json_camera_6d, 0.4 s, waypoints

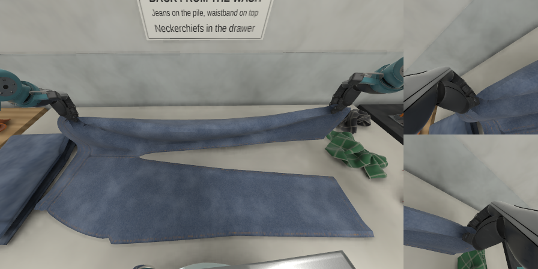R 443 -83 467, 0 67 75, 35 -70 62, 0, tips 16 42 123, 19 56 125, 5 56 124. L -454 -57 498, 0 67 75, 30 71 -63, 0, tips 18 -44 123, 18 -56 125, 5 -53 124. Base. Head -6 48. Camera 1327, 0 -67 -74
{"right": {"position": [0.443, -0.083, 0.467], "rotation": [-0.937, -0.257, 0.235, 0.348, -0.700, 0.624], "gripper": 0.000, "thumb": [0.016, 0.042, 0.123], "index": [0.019, 0.056, 0.125], "middle": [0.005, 0.056, 0.124]}, "left": {"position": [-0.454, -0.057, 0.498], "rotation": [0.953, -0.225, 0.205, 0.304, 0.711, -0.634], "gripper": 0.000, "thumb": [0.018, -0.044, 0.123], "index": [0.018, -0.056, 0.125], "middle": [0.005, -0.053, 0.124]}, "base": [0.000, 0.000, 0.000], "head": [-0.106, 0.837]}

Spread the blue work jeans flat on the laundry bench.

{"right": {"position": [0.443, -0.062, 0.440], "rotation": [-0.937, -0.257, 0.235, 0.349, -0.696, 0.627], "gripper": 0.000, "thumb": [0.018, 0.066, 0.111], "index": [0.020, 0.039, 0.117], "middle": [0.005, 0.047, 0.120]}, "left": {"position": [-0.456, -0.043, 0.476], "rotation": [0.952, -0.226, 0.205, 0.305, 0.709, -0.635], "gripper": 0.000, "thumb": [0.019, -0.068, 0.111], "index": [0.019, -0.038, 0.117], "middle": [0.005, -0.048, 0.121]}, "base": [0.000, 0.000, 0.000], "head": [-0.105, 0.837]}
